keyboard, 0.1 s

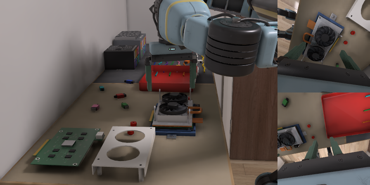R 126 242 1234, 0 100 0, 15 0 99, 39. L 79 296 972, 0 100 -1, -100 0 -10, 110. Base. Camera 409, -1 31 95, 100 4 0

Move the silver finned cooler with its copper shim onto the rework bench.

L> d3 f4 w4 e4
